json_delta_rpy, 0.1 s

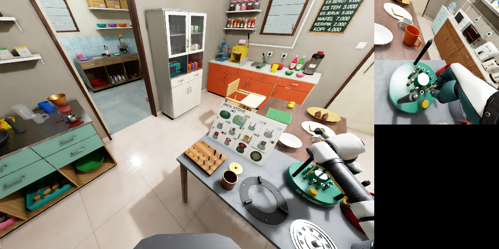R 380 -661 197, 0 0 -100, 3 -100 0, 1, tips 16 35 124, 16 57 126, 6 45 64, -10 43 57, -22 41 52. Base. Head -1 39. Camera 80 -8 727, 77 -1 -64, -2 -100 0

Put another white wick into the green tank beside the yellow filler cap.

{"arm": {"position": {"x": -0.2, "y": 0.0, "z": -4.4}, "rotation": {"roll": -0.1, "pitch": 0.1, "yaw": -0.2}, "grip": 0.00, "ring": {"ring_x": 0.1, "ring_y": -0.4, "ring_z": 1.0}}}
